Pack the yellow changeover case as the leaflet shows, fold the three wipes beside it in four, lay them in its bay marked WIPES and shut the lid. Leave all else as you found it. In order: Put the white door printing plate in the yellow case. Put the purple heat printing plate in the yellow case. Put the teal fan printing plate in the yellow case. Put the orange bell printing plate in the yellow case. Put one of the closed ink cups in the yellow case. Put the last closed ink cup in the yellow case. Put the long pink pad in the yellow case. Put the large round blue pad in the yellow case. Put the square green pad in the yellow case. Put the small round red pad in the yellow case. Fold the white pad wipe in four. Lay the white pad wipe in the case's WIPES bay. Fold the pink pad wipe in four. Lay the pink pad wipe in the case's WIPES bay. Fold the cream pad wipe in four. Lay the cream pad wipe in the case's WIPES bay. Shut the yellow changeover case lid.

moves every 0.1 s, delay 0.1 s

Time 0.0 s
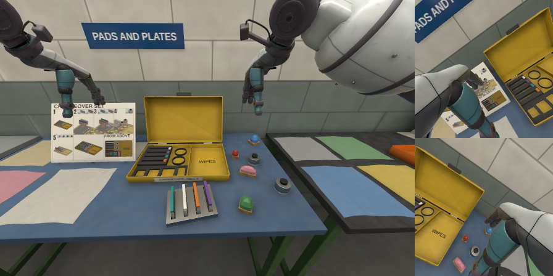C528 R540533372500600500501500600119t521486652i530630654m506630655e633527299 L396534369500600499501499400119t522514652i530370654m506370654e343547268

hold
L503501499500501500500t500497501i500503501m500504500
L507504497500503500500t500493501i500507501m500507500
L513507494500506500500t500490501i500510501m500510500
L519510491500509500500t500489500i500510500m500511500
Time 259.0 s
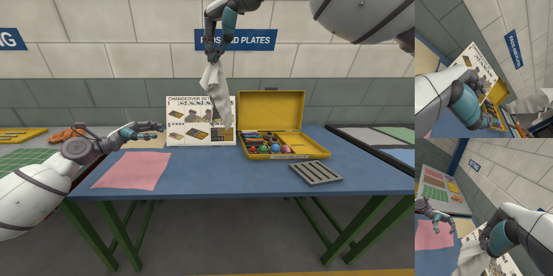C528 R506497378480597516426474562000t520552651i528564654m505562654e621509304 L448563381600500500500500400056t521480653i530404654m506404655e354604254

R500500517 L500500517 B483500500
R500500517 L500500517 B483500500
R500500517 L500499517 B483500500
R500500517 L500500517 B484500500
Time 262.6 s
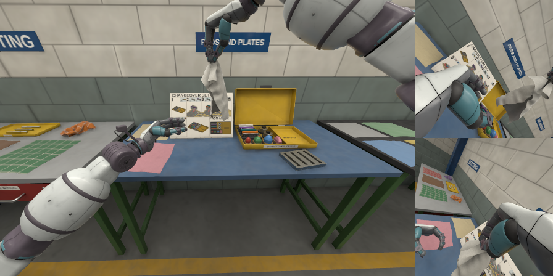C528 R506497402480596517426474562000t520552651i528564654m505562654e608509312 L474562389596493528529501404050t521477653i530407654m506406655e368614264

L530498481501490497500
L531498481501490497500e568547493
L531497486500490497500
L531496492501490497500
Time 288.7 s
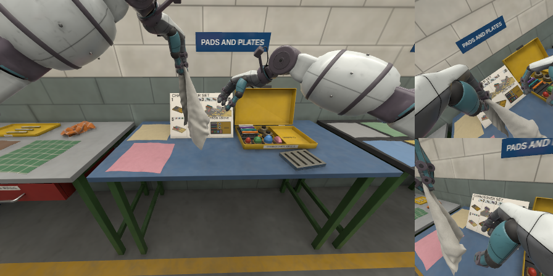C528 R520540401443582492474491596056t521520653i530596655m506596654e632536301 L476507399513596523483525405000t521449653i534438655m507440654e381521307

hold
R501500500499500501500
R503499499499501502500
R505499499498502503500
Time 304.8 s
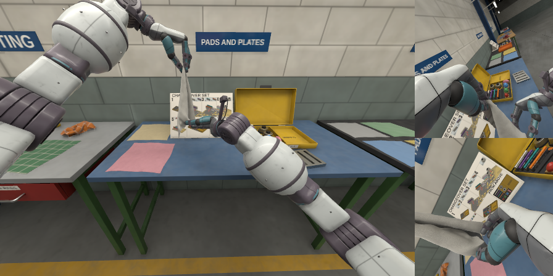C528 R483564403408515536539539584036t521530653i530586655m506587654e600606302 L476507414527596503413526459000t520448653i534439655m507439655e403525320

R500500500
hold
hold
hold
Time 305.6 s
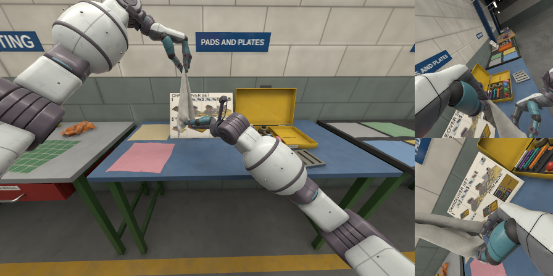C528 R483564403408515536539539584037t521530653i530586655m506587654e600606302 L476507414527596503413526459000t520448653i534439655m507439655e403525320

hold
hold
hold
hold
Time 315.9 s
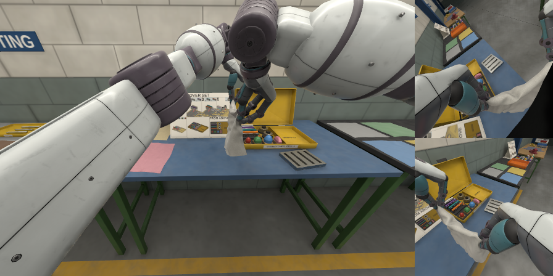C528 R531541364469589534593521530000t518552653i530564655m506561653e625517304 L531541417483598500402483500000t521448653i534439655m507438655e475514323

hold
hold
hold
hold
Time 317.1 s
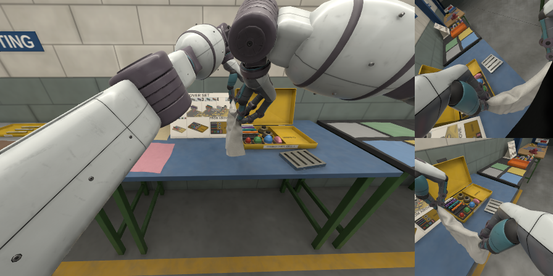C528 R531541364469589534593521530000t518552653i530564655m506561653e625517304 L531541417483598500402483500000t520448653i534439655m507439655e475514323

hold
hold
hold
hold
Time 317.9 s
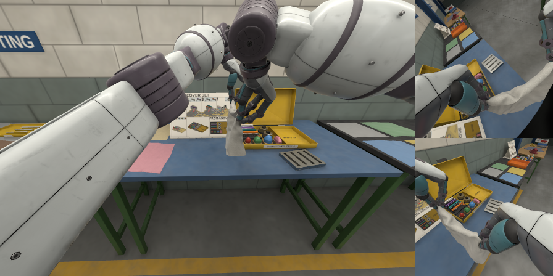C528 R531541364469589534593521531000t518552653i530564655m506561653e625516303 L531541417483599500401483499000t520448653i534439655m507439655e473514324

R502496503501493499500e507490491 L485496498500493498500
R502495505502491499500e510489488 L479495497500490498500
R501494507503490499500e511486486 L474494496500488497500e444510506
R502493507502489499500e511490487 L473494496499487496500
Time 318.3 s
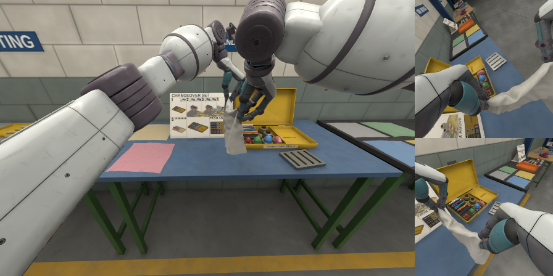C528 R532539366466589532589519542000t518552653i530564655m506561653e628512300 L524539416485599498402485487000t520448653i534439655m507438655e458518327

R503492506502488499500 L473493495499487496500
R504493506502488499500 L473494495499487496500
R504494507503488499500 L473495496500487496500
R502494508503488499500 L473493497500486497500
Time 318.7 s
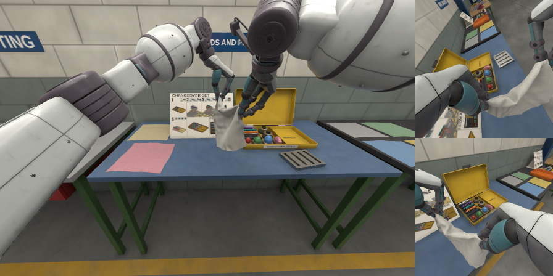C528 R533537369463588528581516557000t518552653i530564655m506561653e632510295 L513537414490599495406489469000t521448653i534439655m507439655e437522328

R502493507503489499500 L472493496499486497500
R502493507502489500500 L473493495499487496500e463502493
R501493507502488500500e507509496 L473494495499487496500
R500494508503487499500e508513497 L474493493499486497500
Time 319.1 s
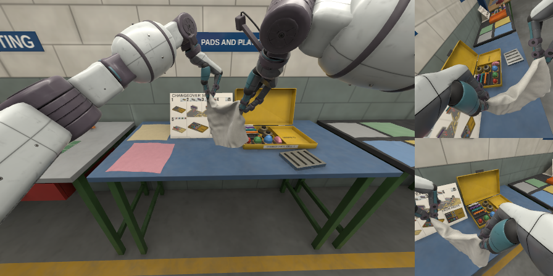C528 R533533372459588524568512572000t518552653i530564655m506561653e636513293 L500533412497600493415494448000t520448653i534439655m507439655e416524324

R499494510503487499500e506511498 L475494491500485497500
R497494511503487500500e505506497 L476494489500484497500
R495494511503487501500 L477495488499484497500
R494494510503486500500 L478494487499483498500
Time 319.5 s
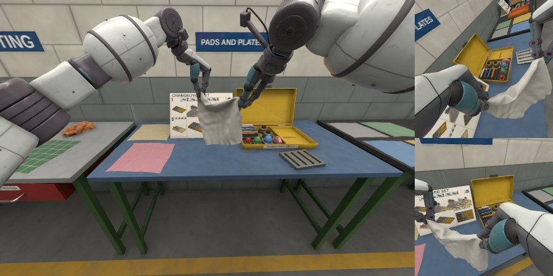C528 R532531376456588519553509584000t518553653i530564655m506562653e638517292 L490531407503600493429497430000t520448653i534439655m507439655e402525319

R494495511503486500500 L478494486499483498500
R493495511502486501500 L479494486500484498500
R493495512502487501500 L478495486500484498500
R493494512503487501500 L478495486499483498500
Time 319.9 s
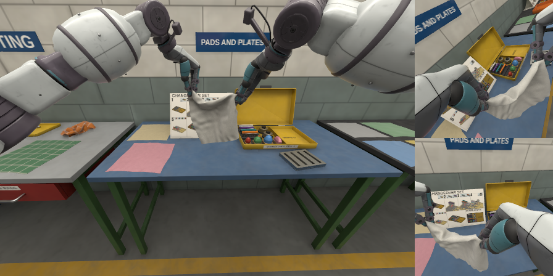C528 R529529380453587513537506593000t518553653i530563655m506562653e638519292 L483529402507600494445498417000t520448653i534439654m507439655e392525315

R493494512503487500500e499503502 L478494486499483498500
R493495511503486500500e498503503 L479494486500484498500
R493495510503487501500e497504504 L480494486500484498500
R494496510502489501500 L482495488500486498500
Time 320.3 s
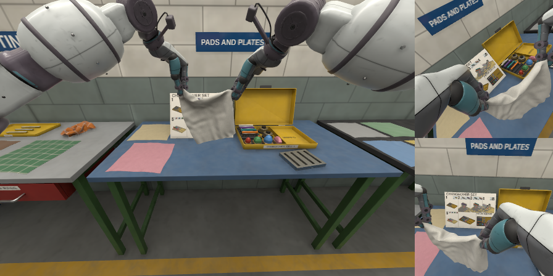C528 R526527385451587507518503598000t518553653i530563655m506562653e637520294 L473527396511599496467499406000t520448653i534439654m507439655e382525308

R496496508502491501500 L486496491499489499500e487494489
R497497505501494500500 L491497494499493499500
R499499503501497500500 L495498497500496500500
R499500501 L498500499500498500500
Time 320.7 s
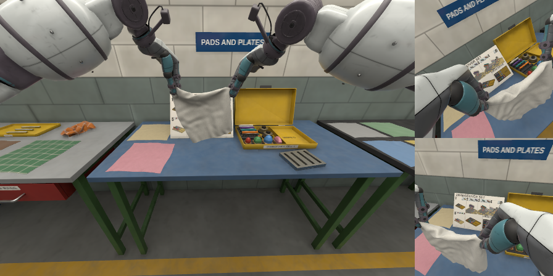C528 R524525387451587502506501600000t518553653i530563655m506562653e636521296 L468525393514599497481500402000t520448653i534439654m507439655e376523304

hold
hold
hold
R500500500500499500500
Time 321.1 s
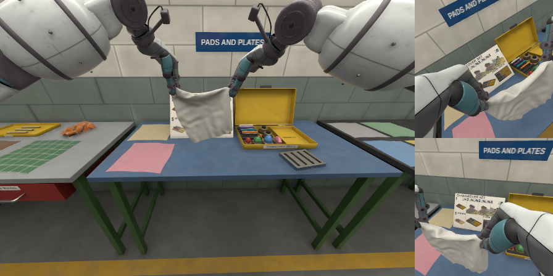C528 R524525388450587503506500600000t518553653i530563655m506562653e636522296 L468525393514599497482500402000t520448653i534439654m507439655e376523303

hold
hold
hold
hold
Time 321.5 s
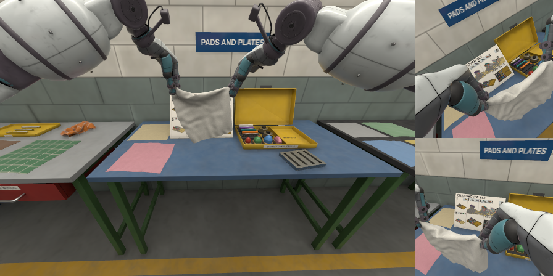C528 R524525388450587502505500600000t518553653i530563655m506562653e636522296 L468525393514599497482500402000t520448653i534439654m507439655e376523303

L500500500500499500500
hold
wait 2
R500501500500501501500 L500499500
R499503500500502502500 L500498501
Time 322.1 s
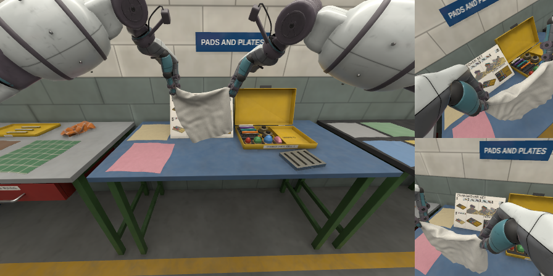C528 R524525388450587502505500600000t518553653i530563655m506562653e636522296 L468525393514599497483500401000t520448653i534439654m507439655e376523303

R497507499501504504500 L501496503501499500500
R496510498502506506500 L503494504
R495513497502507508500 L504492506502499501500
R493515496503508509500 L504491507502498501500
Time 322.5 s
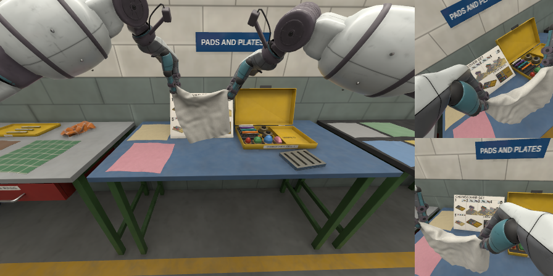C528 R523528387446584506511499599000t518553653i530563655m506562653e637524295 L469523394514599498484500401000t520448653i534439654m507439655e377522304

R492517496503510510500 L504490508502498501500
R491517497503510510500 L504490508502498500500
R491518497503510510500e506513496 L504490508502498500500
R491518496503509510500e504511497 L504490508502497501500
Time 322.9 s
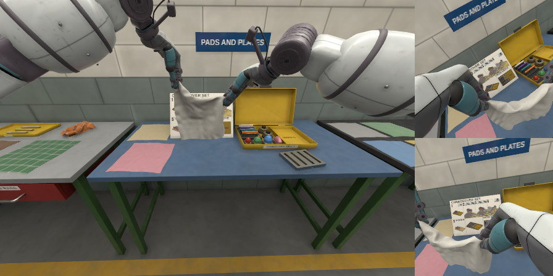C528 R519534387437575518524497597000t518553653i530563655m506562653e640530293 L470519397513599501486503401000t520448653i534439654m507439655e380519306

R491517495503509510500 L505489508503498501500
R492517496503510510500 L505490507503498501500
R491518497503510510500 L504490508502498500500
R489517497503510510500 L505491508502498500500
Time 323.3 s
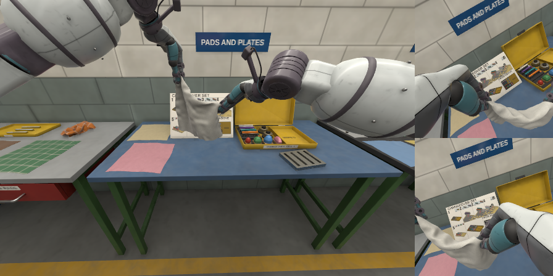C528 R515541386430564531538498592000t518553653i530563655m506562653e641536293 L472515401512599505489506401000t520448653i534439654m507439655e383517308

R488516499504511509500 L506491508502498500500
R487514500505511508500 L507491508502497501500
R485513502505511507500e483514516 L509491507502497501500
R484511504505512507500 L511493507503498500500
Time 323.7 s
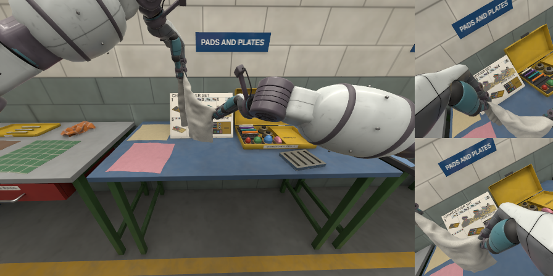C528 R511547385428553545552499585000t518553653i530563655m506562653e638545296 L474511404511599507492508401000t520448653i534439654m507439655e388514309

R482509504505512506500 L511494507503498500500
R482509504505512505500 L510494507502498500500e510492503
R482509505506512505500 L511494507502498501500
R482509506506512505500 L511493507502498501500
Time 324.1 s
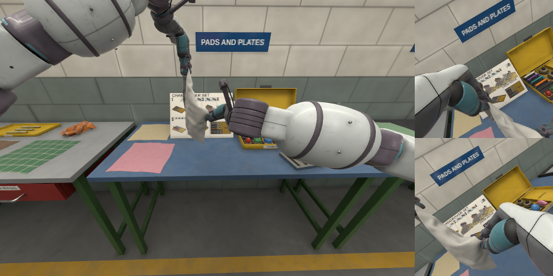C528 R503550388433541562568498574000t518553653i530563655m506562653e626553306 L479507408511599511495512401000t520448653i534439654m507439655e394510311

R482508506506512505500e465522521 L512493507502498500500
R482509505505512505500e460530520 L512494507502498500500
R482510505505513505500e458538518 L511494507503498500500
R482510506505512505500e457539515 L511494507503498500500
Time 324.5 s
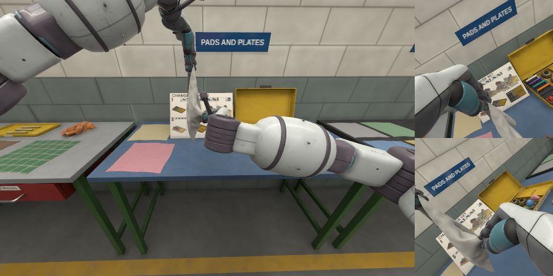C528 R496553391442531576579499561000t518553653i530562655m506562653e611565314 L484505411510599514498514401000t520448653i534439654m507439655e399508313

R484508506505511504500e463533511 L509494506502498500500
R488506504504509503500e469525508 L507495504
R492504502503506502500e478519504 L505497502501499500500
R495502501502504501500e485514502 L503498501
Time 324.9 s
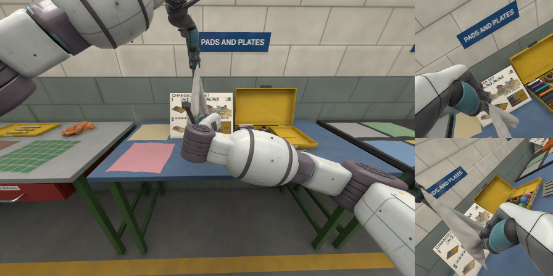C528 R491556393451524584587500550000t518553653i530562655m506562653e600574317 L488503413509598516500516401000t520448653i534439654m507439654e402506314

R498501501501502501500e492509500 L502499501
hold
hold
hold
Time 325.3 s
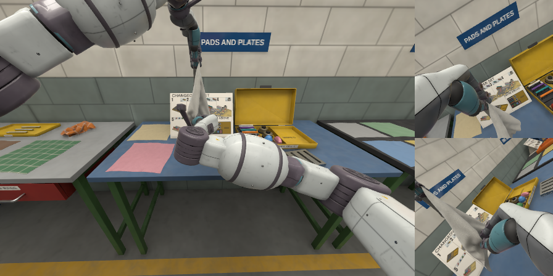C528 R490556393454521586588500547000t518553653i530562655m506562653e596578318 L489502414509598517500517401000t520448653i534439654m507439654e403506315

hold
hold
hold
hold
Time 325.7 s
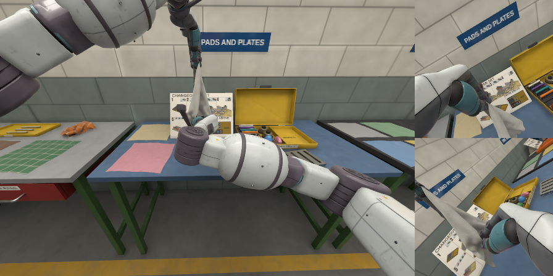C528 R490556393454521586588500547000t518553653i530562655m506562653e596578318 L489502414509598517500517401000t520448653i534439654m507439654e403506315

hold
hold
hold
hold
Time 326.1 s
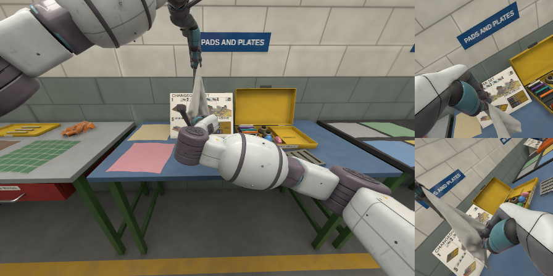C528 R490556393454521586588500547000t518553653i530562655m506562653e596578317 L489502414509598517500517401000t520448653i534439654m507439654e403506315

hold
hold
hold
hold
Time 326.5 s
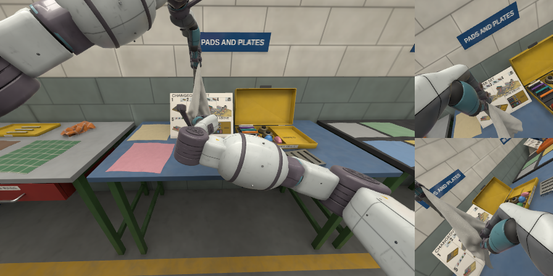C528 R490556393454521586588500547000t518553653i530562655m506562653e596578317 L489502414509598517500517401000t520448653i534439654m507439654e403506315

hold
hold
hold
hold
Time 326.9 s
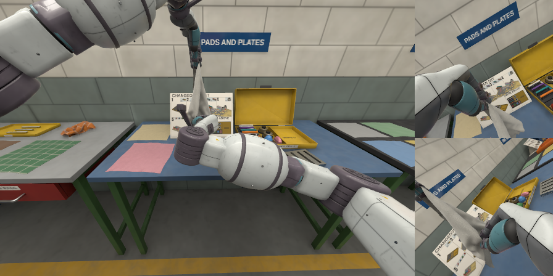C528 R490556393454521586588500547000t518553653i530562655m506562653e596578317 L489502414509598517500517401000t520448653i534439654m507439654e403506315

hold
hold
hold
hold
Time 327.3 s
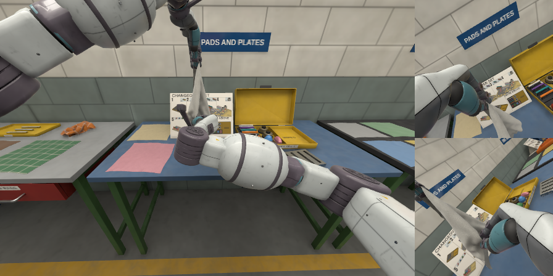C528 R490556393454521586588500547000t518553653i530562655m506562653e596578317 L489502414509598517500517401000t520448653i534439654m507439654e403506315

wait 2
R499500499e498505499 L499501500500501500500
R499499497499500500500e496510499 L499503500500503501500
R499499494497500499500e495511499 L498506501499506501500
R499498492496499499500e493509499 L498508502498509501500
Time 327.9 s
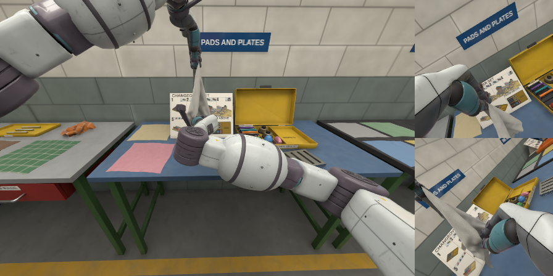C528 R490556393454522586588501547000t518553653i530562655m506562653e595580317 L488503414509598517498517401000t520448653i534439654m507439654e402507315

R498497490494499499500e491513498 L497510502498512501500
R497497487493499499500e487516498 L497513502498515502500
R497496486493499499500e488510500 L496515502497516502500
R498497486492499498500e491501503 L497515503497516502500
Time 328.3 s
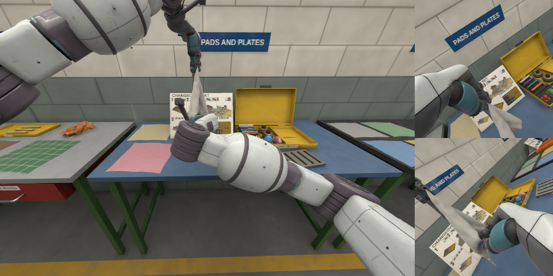C528 R489555388453531583587504549000t518553653i530562655m506562653e591586317 L487508414509599511478513403000t520448653i534440654m507439655e400512315

R498496486492499498500e492496505 L497515503497516502500
R497496486492499499500e492495505 L497515503497516502500
R497497486492499499500e492495504 L497514503497516501500
R497497486492499498500e492495504 L497515502497516501500
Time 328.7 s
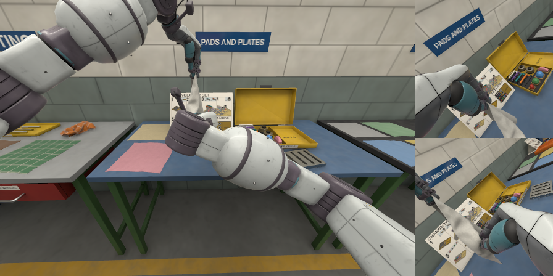C528 R488554381452541578587508549000t518553653i530562655m506562653e587584318 L486514415508600505455508411000t520447653i534440654m507439655e400517317

R497497486492499498500e494490506 L497515502497516502500
R496496486492499499500e507464510 L497515503497516502500
R497496486492498499500e518441511 L498515503497516502500
R500495487491499498500e520433509 L498514502498516503500
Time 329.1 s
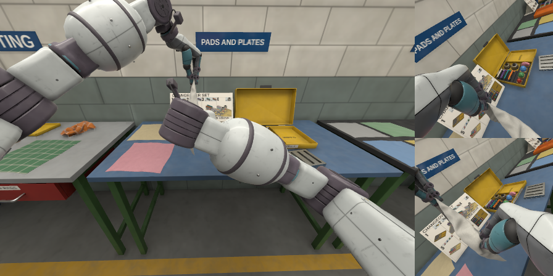C528 R487554376452549573586511550000t518553653i530563655m506562653e587578320 L485520416507600500437504422000t519447653i534440654m507438655e402520318

R501497488490499497500e511451506 L498515501498516503500
R500496489489498497500e506464504 L498516501498516503500
R500498491489498497500e505470502 L498518501498515504500
R500496492489498497500e502470502 L498517501499515504500
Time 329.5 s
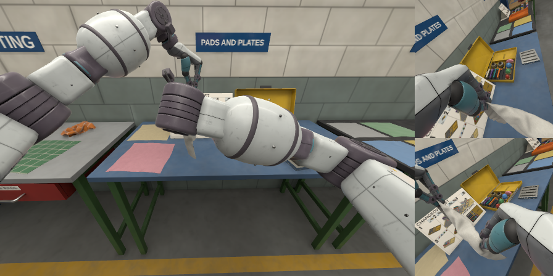C528 R486553370452559565586514550000t518553653i530563655m506562653e593557324 L484526416502600496421499439000t519447653i534441654m507438655e406523321

R500495492489498497500e503473501 L499516500500515504500
R500496492489497497500e502476500 L499518499499514504500
R500495493489497497500e500478500 L499516500499514505500
R500497493489498497500e500478500 L500519499499515505500
